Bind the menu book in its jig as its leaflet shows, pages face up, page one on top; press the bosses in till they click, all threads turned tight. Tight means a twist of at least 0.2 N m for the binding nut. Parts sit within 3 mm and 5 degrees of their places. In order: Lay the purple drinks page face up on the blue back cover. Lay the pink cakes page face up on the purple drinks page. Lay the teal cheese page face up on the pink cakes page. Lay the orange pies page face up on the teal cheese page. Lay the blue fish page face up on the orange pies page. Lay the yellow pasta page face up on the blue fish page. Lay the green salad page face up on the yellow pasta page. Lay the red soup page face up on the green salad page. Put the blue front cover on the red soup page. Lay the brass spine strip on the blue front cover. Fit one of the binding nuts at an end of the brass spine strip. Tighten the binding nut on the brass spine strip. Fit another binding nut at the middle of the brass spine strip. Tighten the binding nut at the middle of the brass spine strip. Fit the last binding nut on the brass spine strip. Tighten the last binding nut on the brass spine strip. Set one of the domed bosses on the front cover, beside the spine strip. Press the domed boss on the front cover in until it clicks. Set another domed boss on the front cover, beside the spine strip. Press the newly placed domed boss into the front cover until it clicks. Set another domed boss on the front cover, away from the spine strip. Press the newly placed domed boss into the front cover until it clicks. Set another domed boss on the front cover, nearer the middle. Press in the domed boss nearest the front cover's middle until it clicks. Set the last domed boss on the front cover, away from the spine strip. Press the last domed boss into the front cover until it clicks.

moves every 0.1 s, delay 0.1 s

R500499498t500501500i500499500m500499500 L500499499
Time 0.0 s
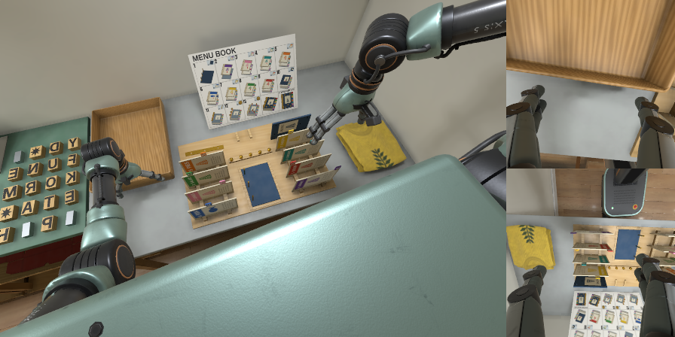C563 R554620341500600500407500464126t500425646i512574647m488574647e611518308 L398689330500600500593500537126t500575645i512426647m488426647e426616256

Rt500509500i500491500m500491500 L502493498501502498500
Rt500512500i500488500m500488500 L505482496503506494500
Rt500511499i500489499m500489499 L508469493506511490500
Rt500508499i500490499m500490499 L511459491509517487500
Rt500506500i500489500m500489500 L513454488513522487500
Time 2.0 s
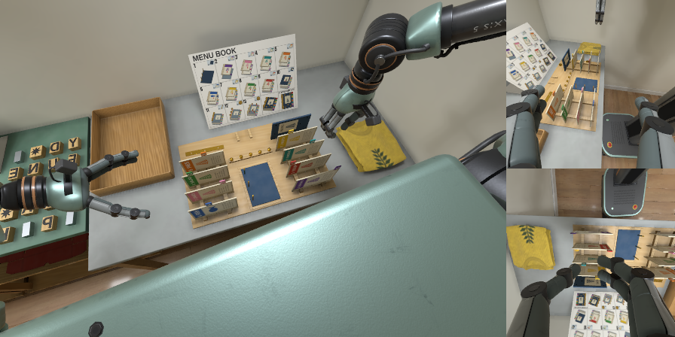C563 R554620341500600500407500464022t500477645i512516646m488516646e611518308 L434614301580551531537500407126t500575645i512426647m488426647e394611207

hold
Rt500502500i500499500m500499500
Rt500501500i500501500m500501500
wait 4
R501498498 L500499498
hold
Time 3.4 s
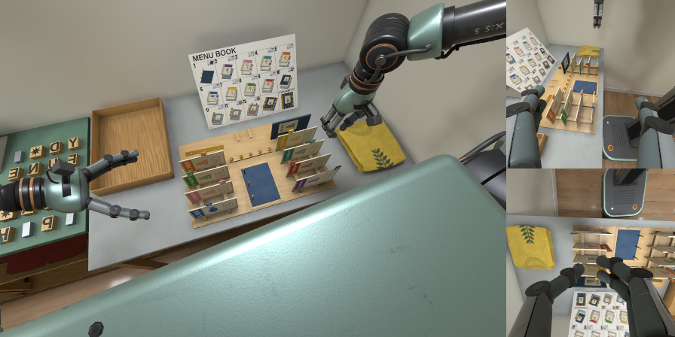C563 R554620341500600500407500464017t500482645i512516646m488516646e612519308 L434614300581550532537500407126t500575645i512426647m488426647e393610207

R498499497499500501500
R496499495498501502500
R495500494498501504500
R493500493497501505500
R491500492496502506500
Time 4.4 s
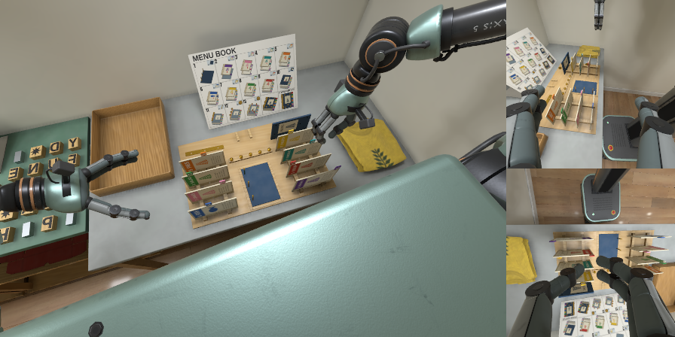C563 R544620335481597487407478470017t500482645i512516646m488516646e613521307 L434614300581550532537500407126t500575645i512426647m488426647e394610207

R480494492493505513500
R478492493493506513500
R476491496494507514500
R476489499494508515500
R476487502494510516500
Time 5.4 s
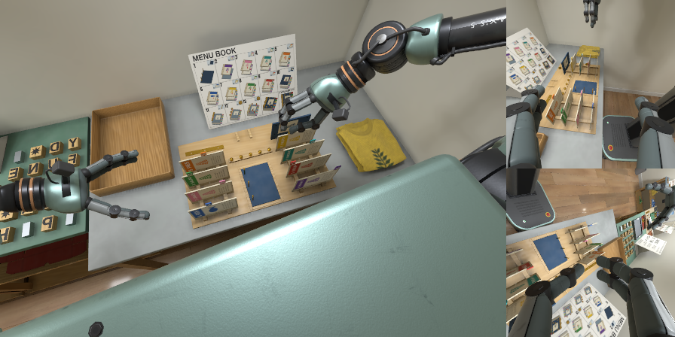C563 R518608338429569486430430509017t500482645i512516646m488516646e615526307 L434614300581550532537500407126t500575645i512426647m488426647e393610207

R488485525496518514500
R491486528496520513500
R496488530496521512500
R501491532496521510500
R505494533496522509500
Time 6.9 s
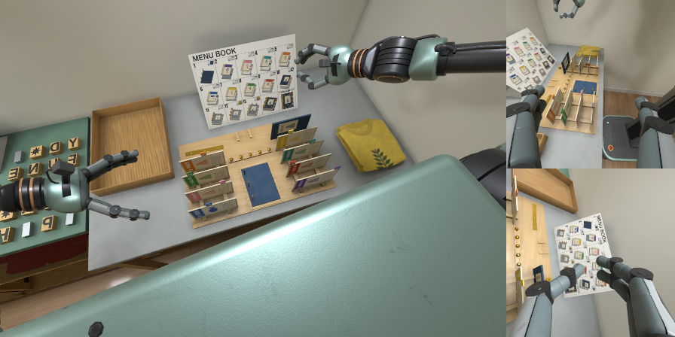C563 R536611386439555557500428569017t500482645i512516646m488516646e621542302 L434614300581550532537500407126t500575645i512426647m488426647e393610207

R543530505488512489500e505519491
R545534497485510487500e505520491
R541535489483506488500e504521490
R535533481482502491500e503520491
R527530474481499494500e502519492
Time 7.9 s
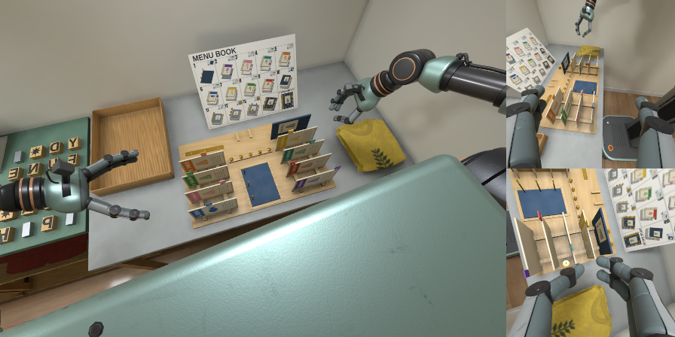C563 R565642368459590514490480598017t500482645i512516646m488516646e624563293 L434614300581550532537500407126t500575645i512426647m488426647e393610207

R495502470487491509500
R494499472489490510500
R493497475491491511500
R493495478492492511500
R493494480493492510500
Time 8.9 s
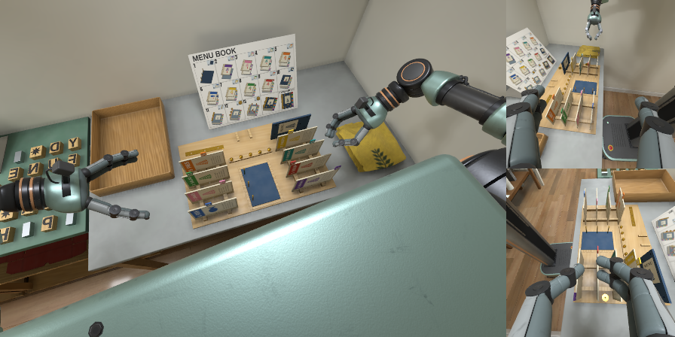C563 R558639346433570475465500594017t500482645i512516646m488516646e623572290 L434614300581550532537500407126t500575645i512426647m488426647e393610207

R499498496499499502500
hold
hold
hold
B503493493
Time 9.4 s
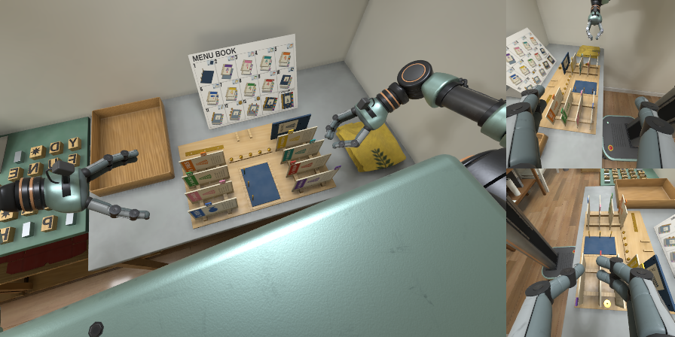C563 R558639345432568473464500593017t500482645i512516646m488516646e622573290 L434614300581550532537500407126t500575645i512426647m488426647e393610207

B508482480
B512472469
R506502504 B512473470
B507484483
hold
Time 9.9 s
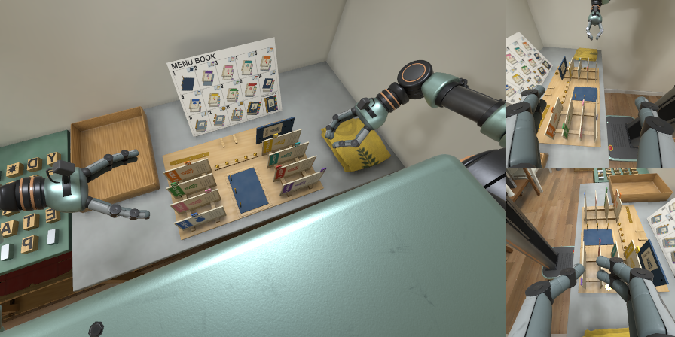C563 R558639345432568473464501593017t500482645i512516646m488516646e622573289 L434614300580550531537500407126t500575645i512426647m488426647e393611206

L492499490501500499500
hold
hold
hold
hold
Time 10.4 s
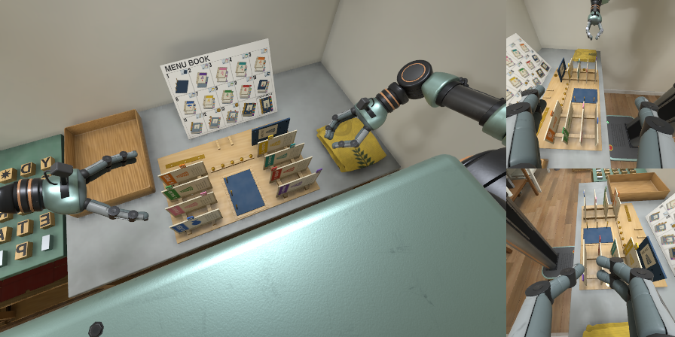C563 R559638346432569473464500593017t500482645i512516646m488516646e625573292 L435614301581549532536500407126t500575645i512426647m488426647e395610209

hold
hold
hold
hold
R499502498e499506500 L499503498e501505502
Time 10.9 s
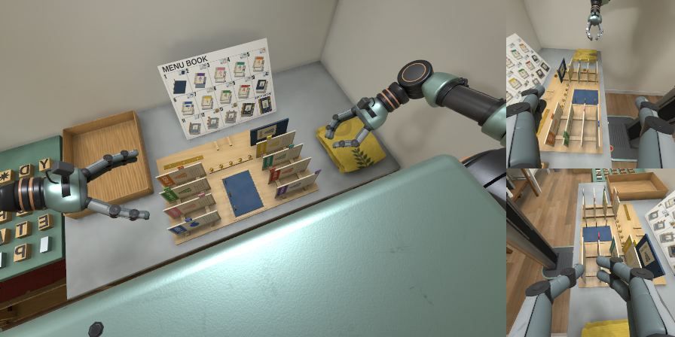C563 R558639345432568473464500593017t500482645i512516646m488516646e622572290 L434614300581550532536500407126t500575645i512426647m488426647e393610206

R501511500e499514500 L501511501e501513502
R501519501e499522500 L501519501e501520501
R501523500e499525499 L501522500e501522500
R500522498e499525499 L500522498e501522500
R499517497e501518501 L499518497e499520500
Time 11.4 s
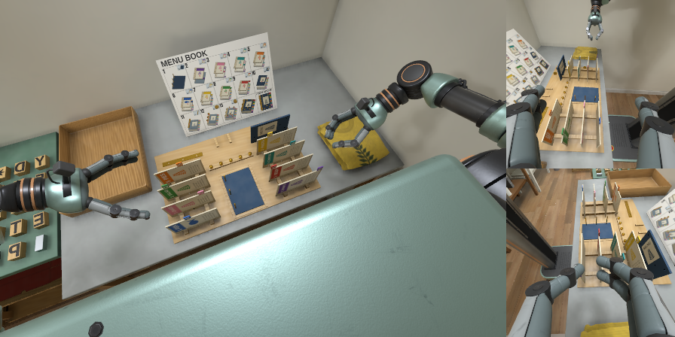C563 R558640345432568473464500593017t500482645i512516646m488516646e622575289 L434615300581550532537500407126t500575645i512426647m488426647e394612206

R499509498e501509502 L499510498e498513501
hold
L500499499
hold
hold
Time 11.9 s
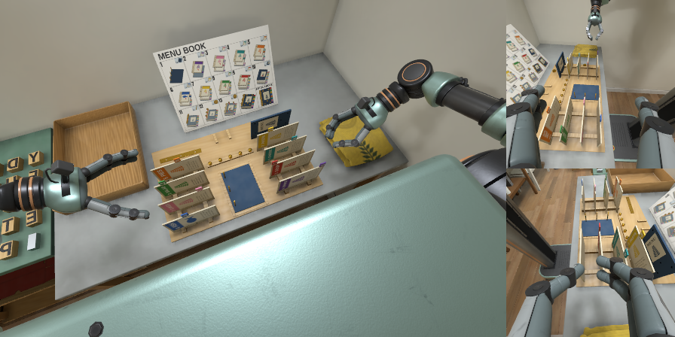C563 R558639345432568473464501593017t500482645i512516646m488516646e622573290 L434614300581550532537500407126t500575645i512426647m488426647e393610207

R500501498
R500513494
R500526488
R500537481
R499541477
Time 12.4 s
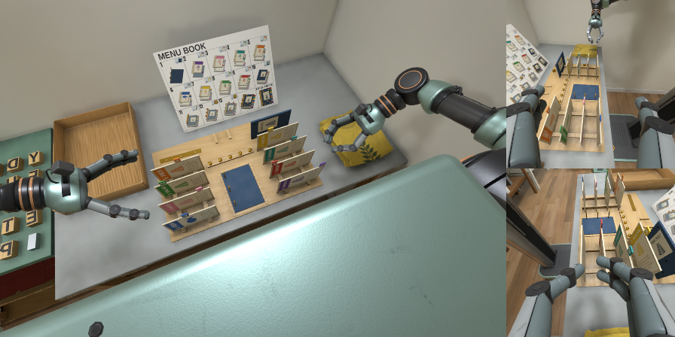C563 R558647342432568473464500593017t500482645i512516646m488516646e620581285 L434614300581550532537500407126t500575645i512426647m488426647e393610207

R495536482501500500500
R492530489
R490523494
R491519496
R495511497
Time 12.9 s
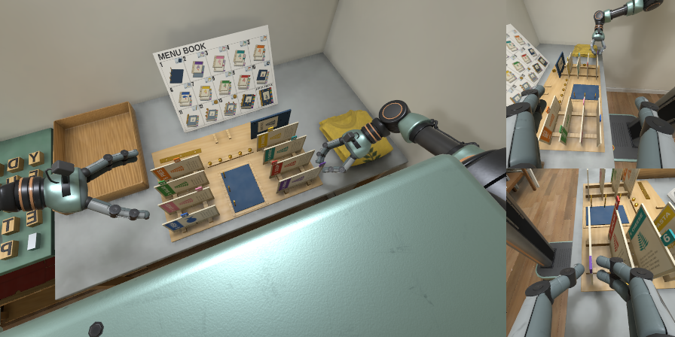C563 R555664336432568474464500593017t500482645i512516646m488516646e613596279 L434614301581550532537500407126t500575645i512426647m488426647e393610207

hold
R500500499
hold
hold
hold
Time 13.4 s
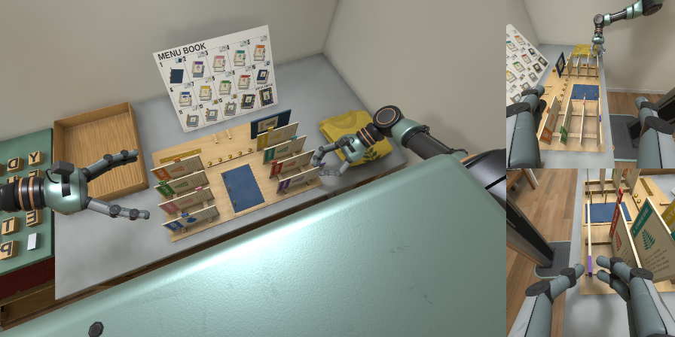C563 R554666335432568474464500593017t500482645i512516646m488516646e612597279 L434614300581550532537500407126t500575645i512426647m488426647e393610207

hold
hold
R501499500
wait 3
R499499498t500505500i500496500m500496500
hold
R499499498t500505500i500496500m500496500
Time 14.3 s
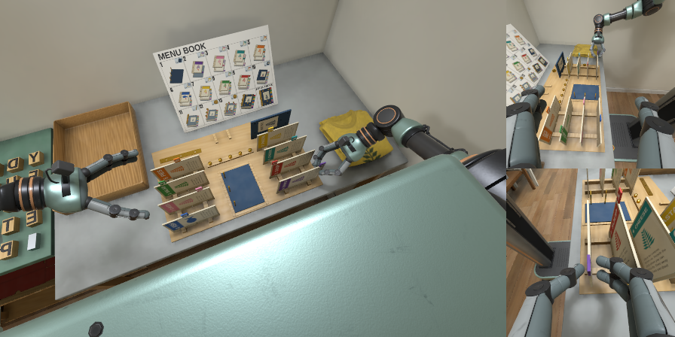C563 R554666336432568474464500593013t500485645i512514646m488514646e612597279 L434614300581550532537500407126t500575645i512426647m488426647e393610207

Rt500505500i500495500m500495500
Rt500505500
Rt500505500i500495500m500495500
Rt500505500i500495500m500495500
Rt500505498i500497499m500496499
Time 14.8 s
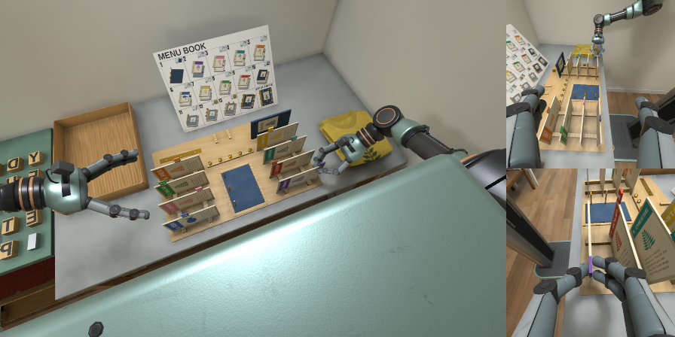C563 R554666335432568474464500593001t500491646i512509647m488509647e612597279 L434614300581550532537500407126t500575645i512426647m488426647e393610207

Rt500515491i500489494m500489494
Rt500525484i500481489m500481489
Rt500527482i500479488m500479488
Rt500526483i500479489m500479489
Rt500526484
hold
R500498499
R500492499
R500485499
R501475499
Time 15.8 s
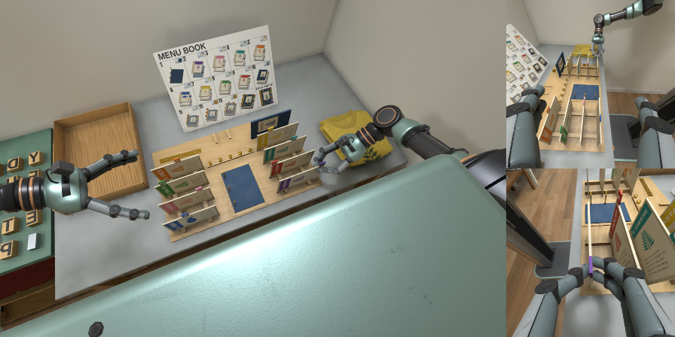C563 R554664335432568474464500593000t500493645i512508646m488508646e614594279 L434614300581550532537500407126t500575645i512426647m488426647e393610207

R500467498499501500500
R492467495492506503500
R484474492486511507500
R479485491481516509500
R477494489478518510500
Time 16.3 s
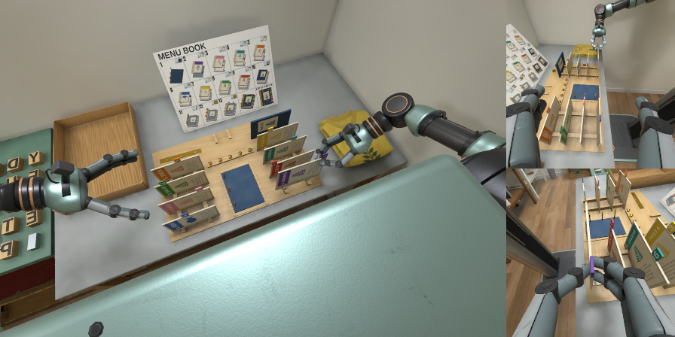C563 R549650334425560473474511596000t500493644i512508646m488508646e620584281 L434614300581550532537500407126t500575645i512426647m488426647e393610207

R476500488477519510500
R475503487477519510500
R476506488478519510500
R475508487477519511500
R475511487477519510500
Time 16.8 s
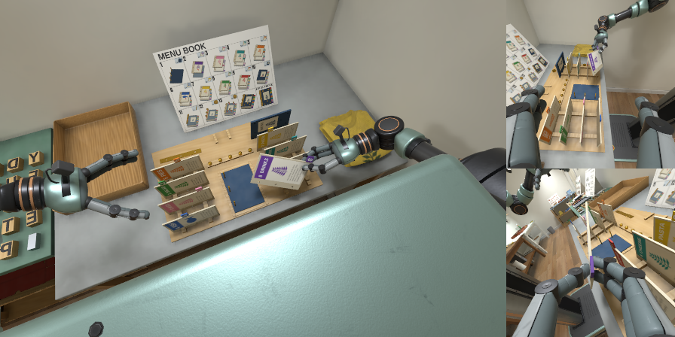C563 R536651328408535483502549587000t500493644i512508646m488508646e614597270 L434614300581550532537500407126t500575645i512426647m488426647e393610207

R475513487477519510500
R475514487478519510500
R475515488478519510500
R475514487477519510500
R476513487477518509500
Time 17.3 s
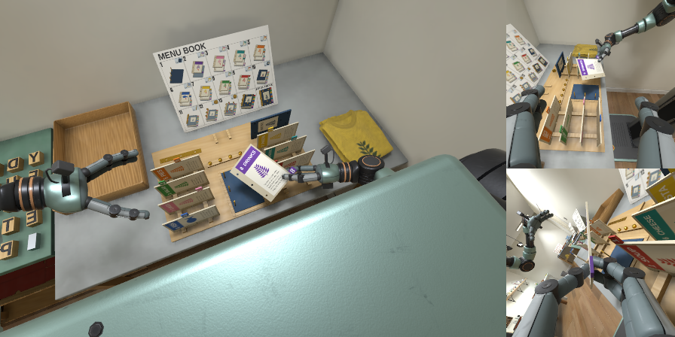C563 R522658323401513507515582555000t500493644i512508646m488508646e601609253 L434614301581550532537500407126t500575645i512426647m488426647e393610207

R475513487477519509500
R474513487478519509500
R475512487478518509500
R477513488479517509500
R484517491486512506500
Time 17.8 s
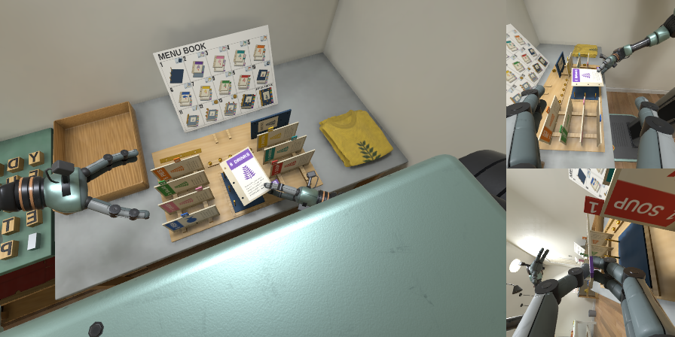C563 R508665317407505537510599511000t500493644i512508646m488508646e583615235 L434614301581550532537500407126t500575645i512426647m488426647e393611207

R492520495493506503500
R497515499
R500507500
hold
R501500500
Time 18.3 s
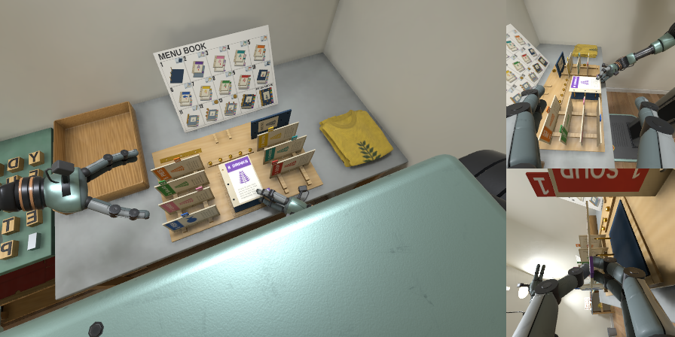C563 R505672316410505544506600500000t500493644i512508646m488508646e577617233 L434614301581550532537500407126t500575645i512426647m488426647e393610207

hold
hold
R501503500500500499500
R501506500500501498500
R501506500501501497500
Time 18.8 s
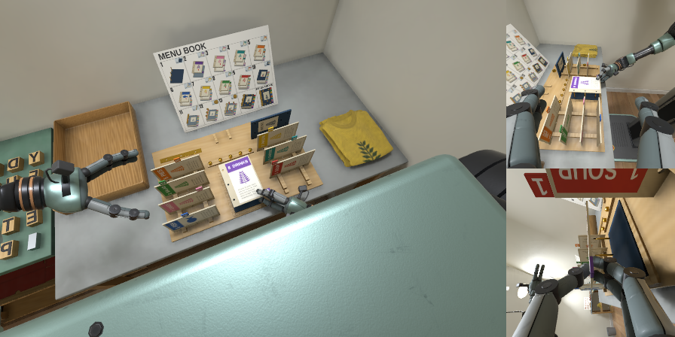C563 R505673316410506544507600500000t500493644i512508646m488508646e577617234 L434614301581550532537500407126t500575645i512426647m488426647e394610207

R501504500501500497500
R500504500502500496500
R500504499502500495500
R500504499502500495500
R500505499503500494500
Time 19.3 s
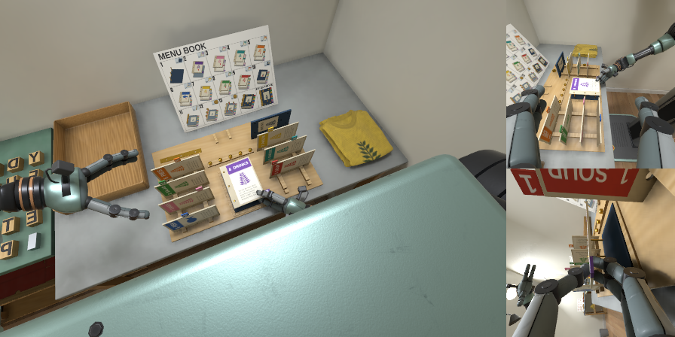C563 R505676316411512545515599503000t500493644i512508646m488508646e577617234 L434614301581550532537500407126t500575645i512426647m488426647e394610207

R500505499503500494500
R500505499502500494500
hold
R501501500501500499500
hold
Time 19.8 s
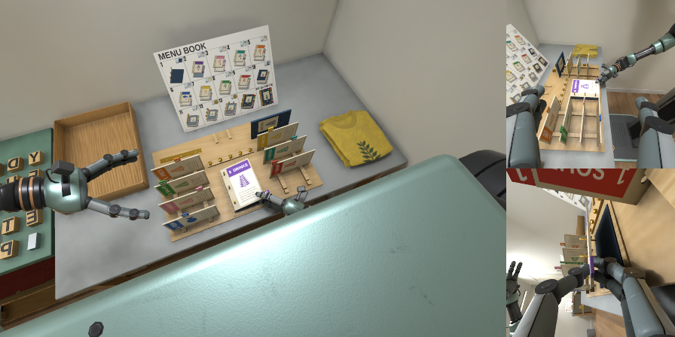C563 R505679316413518545523597506000t500493644i512508646m488508646e577617233 L434614301581550532537500407126t500575645i512426647m488426647e394610207

hold
R500498499t500519489i500484492m500484492
Rt500507497i500494498m500494498
R501497499t500499500i500501500m500501500
R503496498t500498500i500502500m500502500
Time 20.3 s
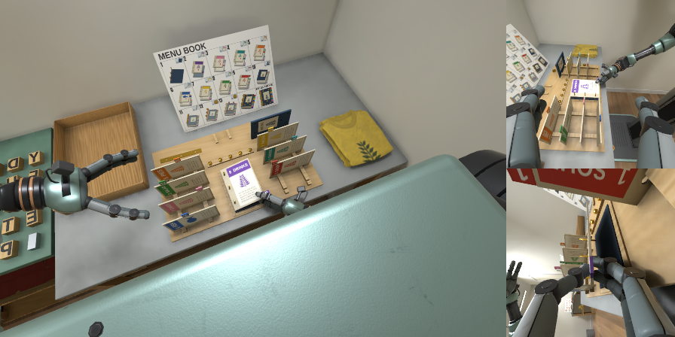C563 R505679316413518545523597507000t500492645i512508646m488508646e577617233 L434614301581550532537500407126t500575645i512426647m488426647e393610207

R512495494t500498500i500503500m500503500
R521494488t500497499i500504499m500504499
R525492484504497499500t500493500i500506500m500506500
R522488482509493499500
R508485482517487498500
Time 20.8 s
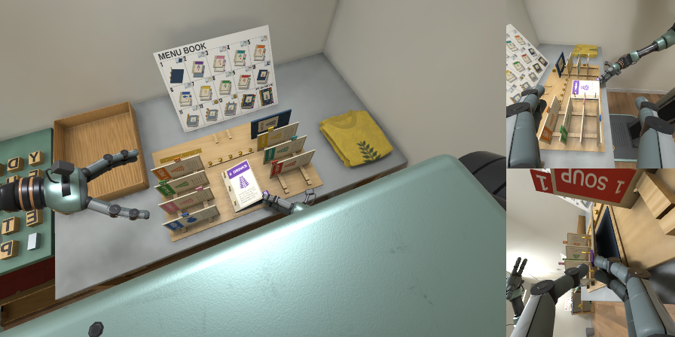C563 R513675311411517543524596511012t500486645i512515646m488514646e586611230 L434614301581550532537500407126t500575645i512426647m488426647e393610207

R491482484523483496500
R480482489526481496500
R476484494526480496500t500499500
R473486500526479496500
R471488506526479496500
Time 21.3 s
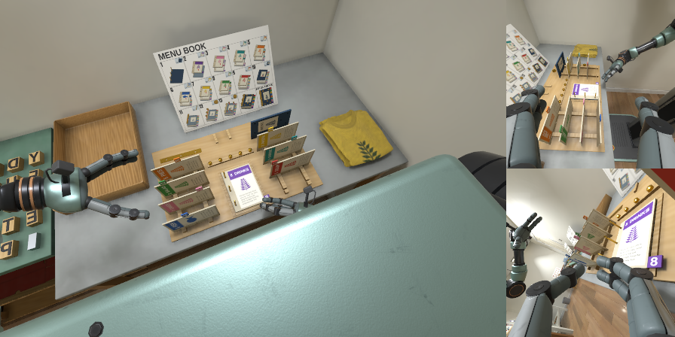C563 R506667304402511518519580557016t500483645i512517647m488516646e585614235 L434614301581550532537500407126t500575645i512426647m488426647e394610207

R470490511526480496500
R470491514525481495500
R469491515525480495500
R469491516524481496500
R469492517524481496500
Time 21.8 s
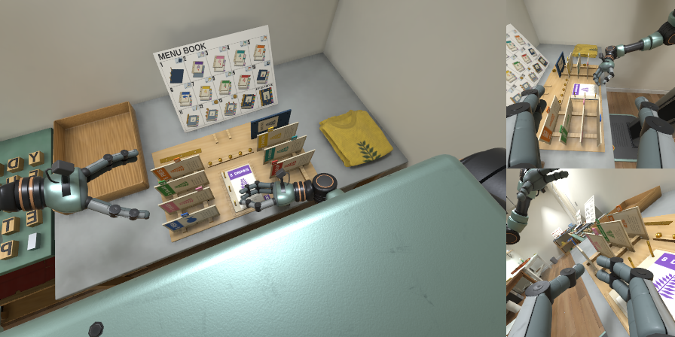C563 R489662310402517488496542590017t500482645i512517647m488516646e571624250 L434614301581550532537500407126t500575645i512426647m488426647e393610207

R469493517524481495500
R469492518524481495500
R469494517523483496500
R472504509516488497500
R475513499508494499500
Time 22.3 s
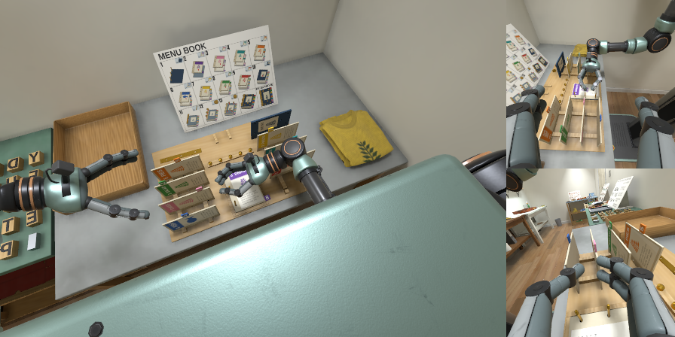C563 R472660319412534468467503594017t500482645i512517647m488516646e551627265 L434614300581550532537500407126t500575645i512426647m488426647e394610207

R479517493
R484516493
R492510496500500499500
R498503498
hold
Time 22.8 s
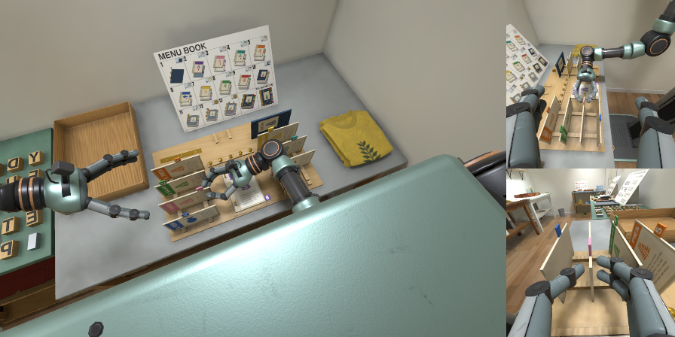C563 R464667317413536466464500593017t500482645i512517647m488516646e544627266 L434614300581550532537500407126t500575645i512426647m488426647e394610207

hold
hold
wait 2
R502500500
hold
hold
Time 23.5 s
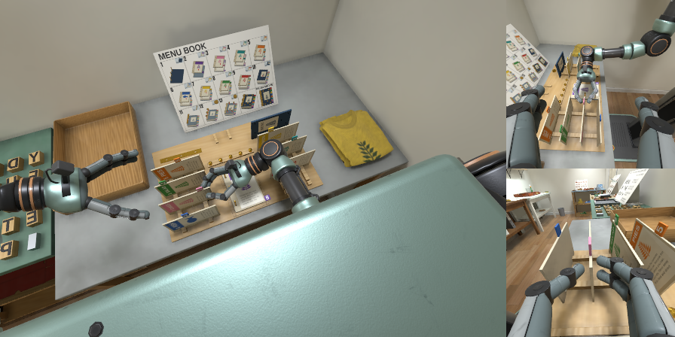C563 R464667317413537466464500593017t500482645i512517647m488516646e544627265 L434614300581550532537500407126t500575645i512426647m488426647e394610207

R501499500
hold
Rt500503500i500496500m500496500
R500500499500500501500t500504500i500495500
Rt500504500i500495500m500496500
Rt500504500i500495500m500495500
Rt500504500i500495500
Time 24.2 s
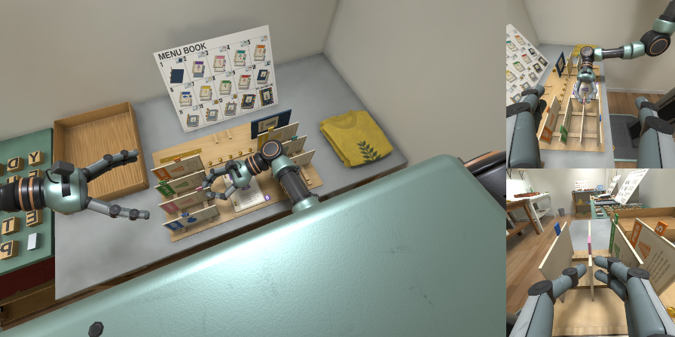C563 R464668317413536466464500593009t500486645i512512647m488512646e544627266 L434614300581550532537500407126t500575645i512426647m488426647e394610207

Rt500504500i500495500m500495500
Rt500504500i500495500m500495500
Rt500499500i500499500m500495500
Rt500510495i500492496m500493496
Rt500521489i500484492m500486492
